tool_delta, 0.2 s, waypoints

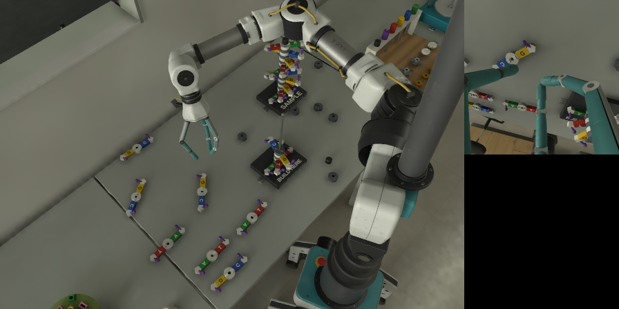R -134 1052 703, 15 95 -26, 88 0 48, 27, tips 0 -47 200, 6 3 199, -6 3 200. Base. Camera 1936, -5 84 55, 100 6 0

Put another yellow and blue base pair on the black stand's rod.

R499500500500500500499t500500500i499500500m501500500 B505499526
